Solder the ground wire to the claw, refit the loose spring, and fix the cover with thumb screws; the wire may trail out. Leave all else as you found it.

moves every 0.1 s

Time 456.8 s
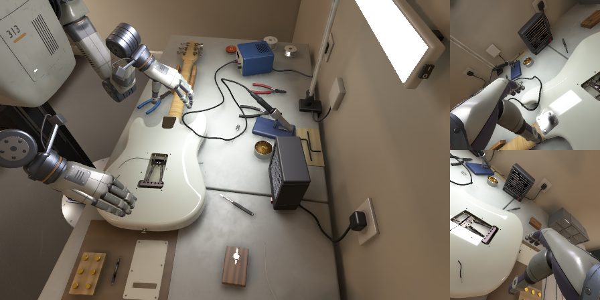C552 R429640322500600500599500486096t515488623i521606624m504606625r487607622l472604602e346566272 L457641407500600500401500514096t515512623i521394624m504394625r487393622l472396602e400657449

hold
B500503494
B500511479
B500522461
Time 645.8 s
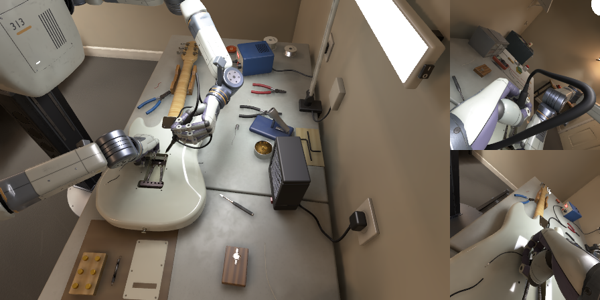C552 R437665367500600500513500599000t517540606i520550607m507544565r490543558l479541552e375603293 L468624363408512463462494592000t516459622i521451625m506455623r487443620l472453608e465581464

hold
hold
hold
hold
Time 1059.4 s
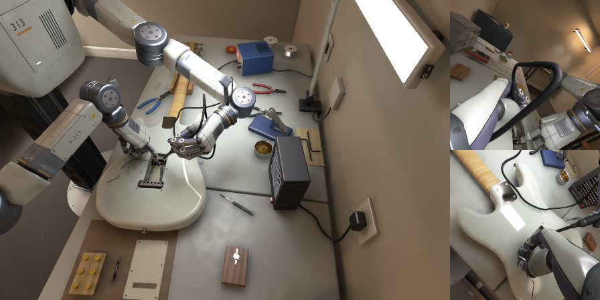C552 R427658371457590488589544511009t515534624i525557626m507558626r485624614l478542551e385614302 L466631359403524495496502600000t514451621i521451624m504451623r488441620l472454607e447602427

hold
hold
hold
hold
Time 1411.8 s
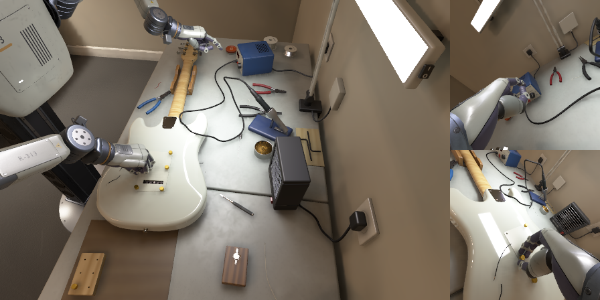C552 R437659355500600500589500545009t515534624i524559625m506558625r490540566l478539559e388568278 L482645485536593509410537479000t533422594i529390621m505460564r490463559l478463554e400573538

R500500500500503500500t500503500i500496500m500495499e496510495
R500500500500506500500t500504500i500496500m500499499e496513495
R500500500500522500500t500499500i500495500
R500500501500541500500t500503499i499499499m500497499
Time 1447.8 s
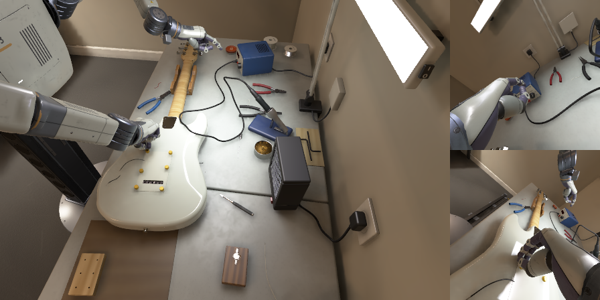C552 R437659377501600504511496599000t519539623i523550625m506546623r490541559l478540553e411547310 L482645485536593509410537479000t533422594i529390621m505460564r490463559l478463554e400573538

R502499501501497499500t496493501i501511500m500516502r500500506
R502500501501497499500t496492502i501512501m500515502
R502500500t495491502m500509501r500500504l500500502
Rt494491501i500503500r500500502
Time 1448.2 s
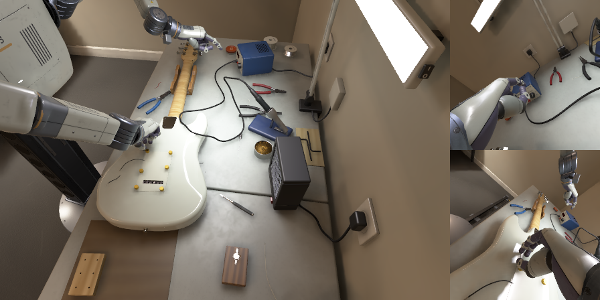C552 R437658378501600505508495600011t519536623i524562626m506562625r490540564l478540557e411547310 L482645485536593509410537479000t533422594i529390621m505460564r490463559l478463554e400573538

Rt493491501r500500502l500500502
Rt492491501
Rt491491502l501500502
Rt491490502
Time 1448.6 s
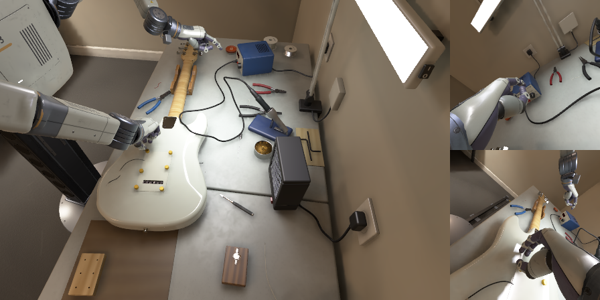C552 R437658378501600505508495600014t518534624i524563625m506563625r490540566l478539559e411547310 L482645485536593509410537479000t533422594i529390621m505460564r490463559l478463554e400573538

Rt490490502
Rt490490501
R503501497t489489501i500501501m500501500
R502500498t489488500i500501500
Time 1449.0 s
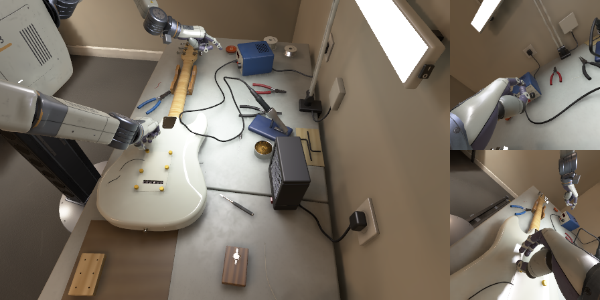C552 R437658379501600505508495600015t517533624i524563625m506563625r490540566l479539559e411547310 L482645485536593509410537479000t533422594i529390621m505460564r490463559l478463554e400573538

R502497499499502499500t489488500
R502491499499505499500t489488500
R503486497499510499500
R505488494499520500500e489489491
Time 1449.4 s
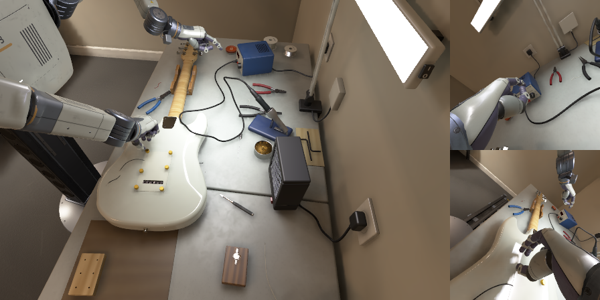C552 R437656378502600504514496599025t511523625i524563625m506564626r490540566l479539559e409545309 L482645485536593509410537479000t533422594i529390621m505460564r490463559l478463554e400573538

R505492493499531501500t497500500e487500479
R503497492499538501500t506507500e485520463
R502499491498541502500t508508500e482544449
R502499489498541502500t506506500e480563446
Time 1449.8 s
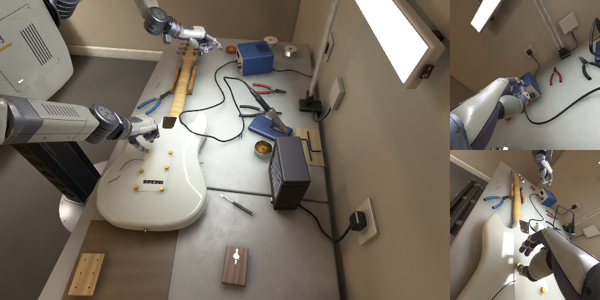C552 R438653376502600502555497584022t512527625i524563625m506564626r490540566l479539559e404550298 L482645485536593508410537479000t533422594i529390621m505460564r490463559l478463554e400573538

R503499489497541502500e485563459
R503499491498542501500e494550478
R503499495499542500500e506535499
R502499499499542499500
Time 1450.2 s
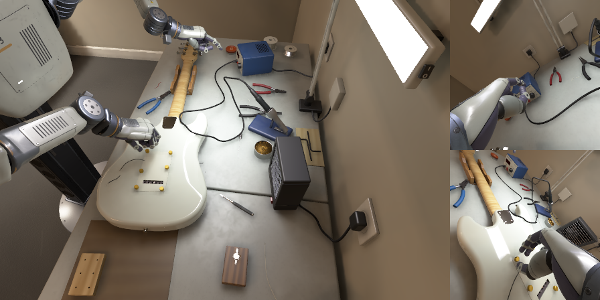C552 R439653372500600500590500544019t515529625i524563625m506564626r490540566l479539559e401570287 L482645484536593509410537479000t533422594i529390621m505460564r490463559l478463554e400573538

R501500500499542499500
R501501501499541499500e527515529
R501501500500542499500e528509535
R501500501499542499500
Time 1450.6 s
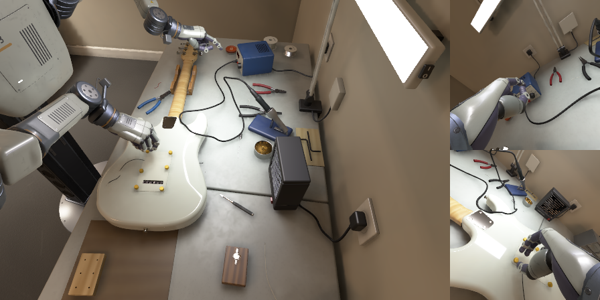C552 R439653372500600500600500492019t515529625i524563625m506564626r490540566l479539559e409576296 L482645484536593509410537479000t533422594i529390621m505460564r490463559l478463554e400572538

R500500501499542500500
R501500501499542500500
R501500501500542500500
R501500501500541500500e516509532
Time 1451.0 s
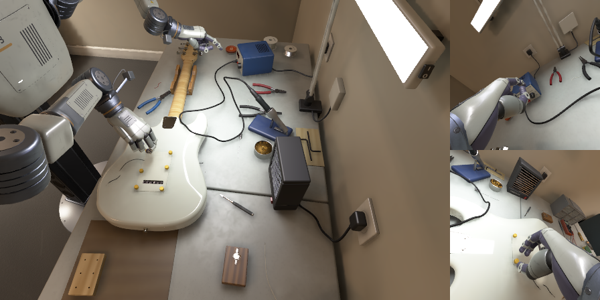C552 R439653372500600500581500441019t515529625i524563625m506564626r490540566l479539559e417582308 L482645485536593509410537479000t533422594i529390621m505460564r490463559l478463554e400573538

R500500501500541500500e516493534
R501500500499542500500e516481534
R501500500499542500500e512475532
R501500500499542500500e510473531
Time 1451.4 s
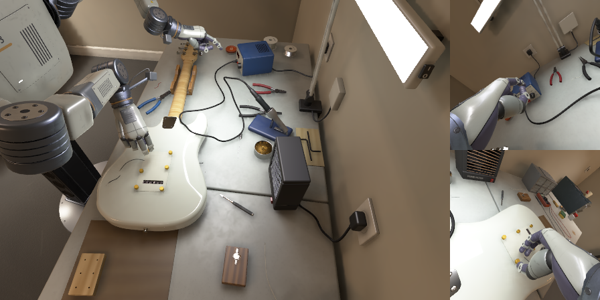C552 R440653373500600500539499408019t515529625i524563625m506564626r490540566l479539559e423578320 L482645485536593509410537479000t533422594i529390621m505460564r490463559l478463554e400572538

R500500500500542500500e507483525
R500499500500542500500e504487517
R500501500500541500500e502496510
R501501499500542500500
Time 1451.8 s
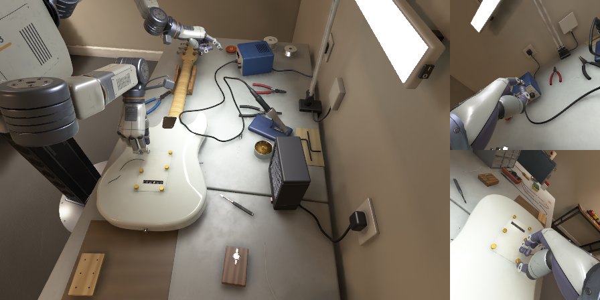C552 R440653372501600499487499401019t515529625i524563625m506564626r490540566l479539560e425573327 L482645485536593509410537479000t533422594i529390621m505460564r490463559l478463554e400573538

R501501500500542500500
R500502499501542500500
R500502499500541500500
R500502500500541500500
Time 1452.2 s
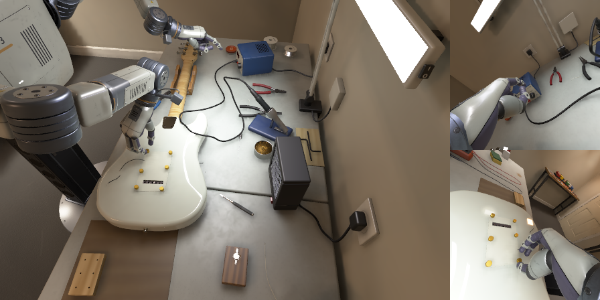C552 R440654372500600499437500422019t515529625i524563625m506564626r490540566l479539560e425577326 L482645485536593509410537479000t533422594i529390621m505460564r490463559l478463554e400573538

R501503500500540500500
R501504499500537500500
R500504499501530500500
R500503500500518500500
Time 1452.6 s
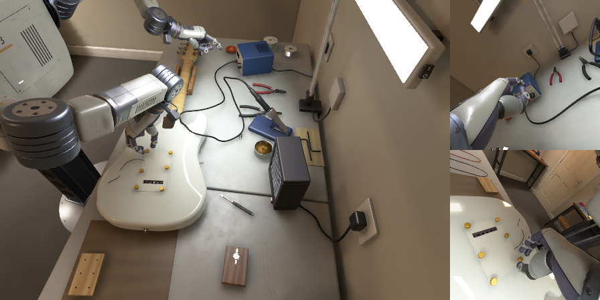C552 R440655372500600499408500460019t515529625i524563625m506564626r490540566l479539560e423581321 L482645485536593509410537479000t533422594i529390621m505460564r490463559l478463554e400573538

hold
R500500500500501500500
hold
hold
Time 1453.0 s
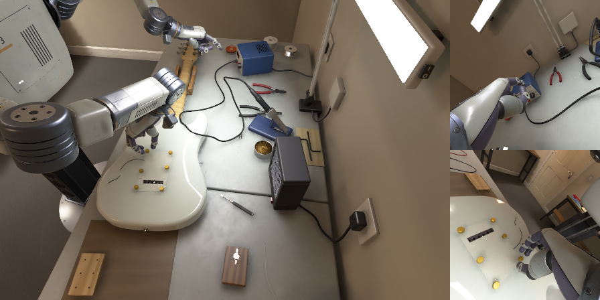C552 R440655372500600499406500466019t515529625i524563625m506564626r490540566l479539560e423582320 L482645485536593509410537479000t533422594i529390621m505460564r490463559l478463554e400573538

R499500500500488499500
R499501501500472500500
R498501502500457500500
R499501502500452500500e505487517
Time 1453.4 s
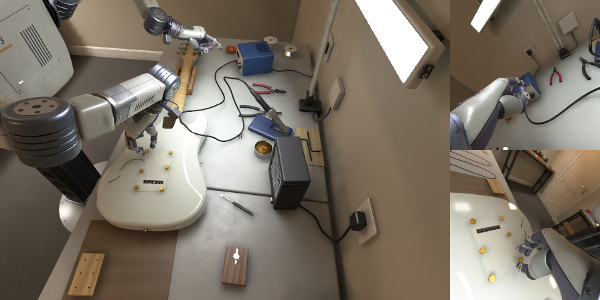C552 R440656372500600500420500440019t515529625i524563625m506564626r490540566l479539560e424581324 L482645485536593509410537479000t533422594i529390621m505460564r490463559l478463554e400573538

R499500502500450500500
R499500501499448500500
R498501501499449500500
R499501501500449500500
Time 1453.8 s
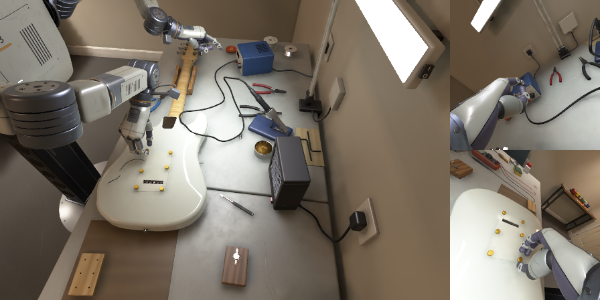C552 R439656373501600499473499404019t515529625i524563625m506564626r490540566l479539560e425575328 L482645485536593509410537479000t533422594i529390621m505460564r490463559l478463554e400573538

R499501501500449500500
R500501500500449500500
R499501500499449500500
R499502500500449501500
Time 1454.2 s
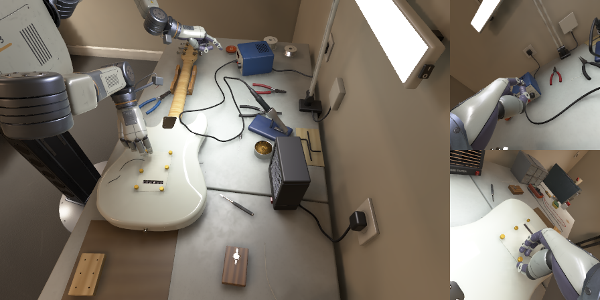C552 R439656373501600500538499407019t515529625i524563625m506564626r490540566l479539560e424568326 L482645485536593509410537479000t533422594i529390621m505460564r490463559l478463554e400573538

R499502500500449501500e490500471
R499502499500449501500e486516455
R500503499500450500500e482519449
R501503499500449499500
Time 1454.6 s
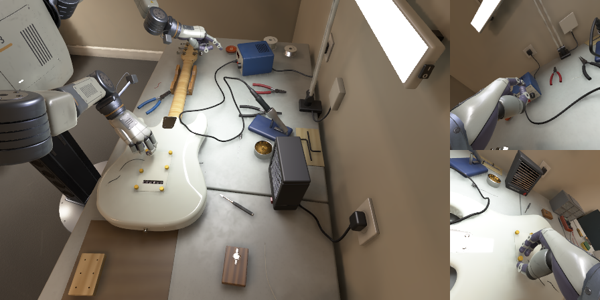C552 R439657373500600499586500449019t515529625i524563625m506564626r490540566l479539560e419570313 L482645485536593509410537479000t533422594i529390621m505460564r490463559l478463554e400572538

R500504499500448499500
R500503500500448500500
R500503500500453500500e475490463
R500503499501458501500e473504462
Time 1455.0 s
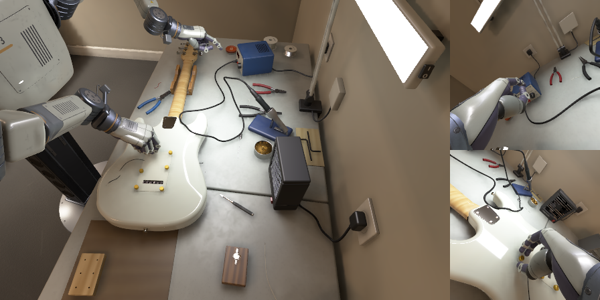C552 R439658373500600499599500513019t515529625i524563625m506564626r490540566l479539560e411566300 L482645485536593509410537479000t533422594i529390621m505460564r490463559l478463554e400573538

R501502498501471500500e479510471
hold
R501500500
R501500501500500500500
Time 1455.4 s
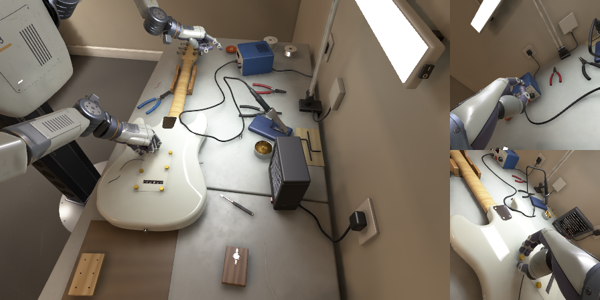C552 R439659373501600499593500538019t515529625i524563625m506564626r490540566l479539560e405568292 L482645484536593509410537479000t533422594i529390621m505460564r490463559l478463554e400573538

hold
R500500500t500505500i500496500m500495500
R499500501500501500500e499507497
R499500502500502500500t500506500i500496500m500494500e499511497
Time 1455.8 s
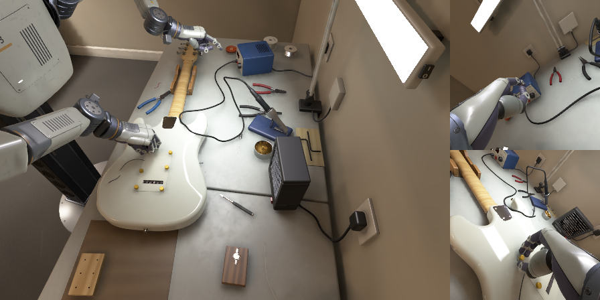C552 R439659373501600499593500537013t515533625i524561625m506560626r490540566l479539560e405569292 L482645485536593509410537479000t533422594i529390621m505460564r490463559l478463554e400573538

R499501502500503500500t500505500i500496500m500494500e499514497
R500500501500503500500t500505500i500496500m500494500e499510497
R500500500500503500500t501500499i500495500m500499499e499508498
R500500500500509500500i500495500m500500499
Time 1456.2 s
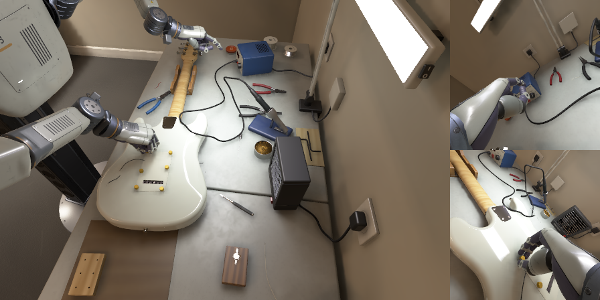C552 R439659373501600499594500534006t514535625i524556625m506557626r490540566l479539560e405573291 L482645485536593509410537479000t533422594i529390621m505460564r490463559l478463554e400573538

R500501500500527500500i500495500
R500500501500546500500t500505499i499500499m500497499e525519529
R500501501500557500500t500510498i499499499m500495498r500500498l500500498
R500500501500560500500t501513497i498497498m499493497r500500497e530525547
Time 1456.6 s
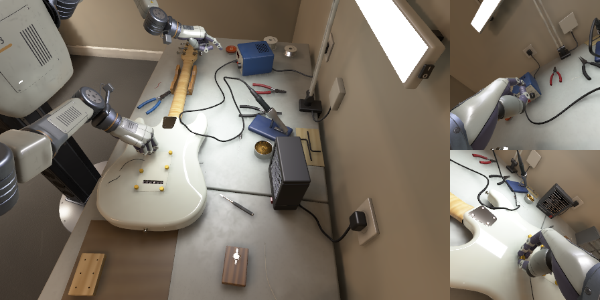C552 R439659374500600500599500487004t515536624i524554625m507557626r490540566l479539559e412580300 L482645485536593509410537479000t533422594i529390621m505460564r490463559l478463554e400573538

R500500501500560500500t502513496i499495498m499492497r500500497l501500497
R500500500500561500500r500500497e520526543
R500500500499560500500m500492496r500500497l501501498e520505545
R500500500499560500500m500492496r500500497l500500498e519483545
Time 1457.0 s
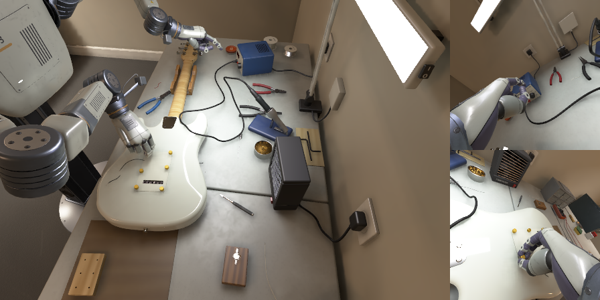C552 R439659374500600500562500421002t515538624i524554625m506556626r490540562l479540556e420588315 L482645485536593509410537479000t533422594i529390621m505460564r490463559l478463554e400573538

R500500501499560500500r500500497l500500498e517467543
R500500500500561500500e511475533
R500500500500560500500i498494498r500501497l500501498e506484523 Le500499500
R500499500500560500500e503498510
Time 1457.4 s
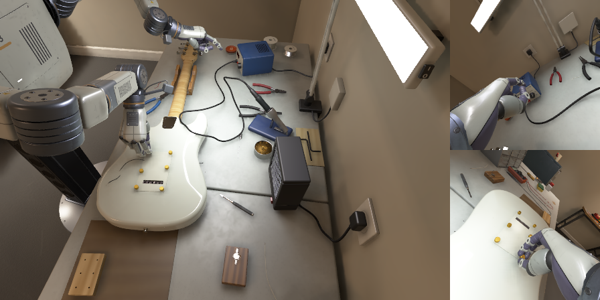C552 R439659374501600500489500401002t516538624i524554625m506556625r490540559l479540553e425579328 L482645485536593509410537479000t533422594i529390621m505460564r490463559l478463554e401572538

R500499500500560500500
R500500500500560500500t500511496r500501498l500501498
R499500500501560500500
R499500500501559500500
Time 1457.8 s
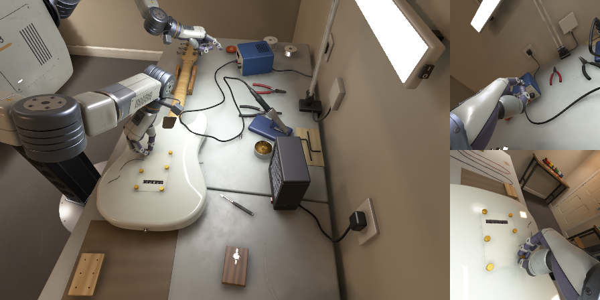C552 R439659373501600499423500437002t516538624i524554625m506556625r490542556l478542551e424583325 L482645485536593509410537479000t533422594i529390621m505460564r490463559l478463554e401572538

R499499500501559500500r499502499
R499499500500559500500
R499499500500560500500
R499499500500560499500
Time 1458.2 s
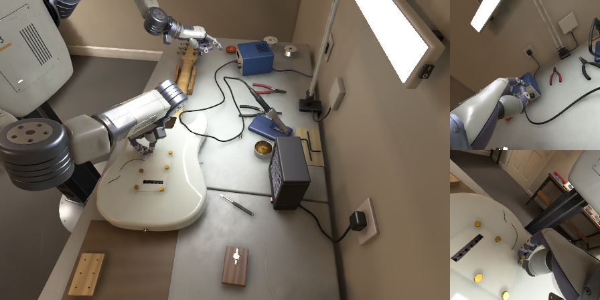C552 R439659373500600499400500508002t515537624i524554625m506556625r490543556l478542551e420587314 L482645485536593509410537479000t533422594i529390621m505460564r490463559l478463554e401572538

R499499501501559499500
R499499501501560499500
R499499501501560500500
R499499501500561500500
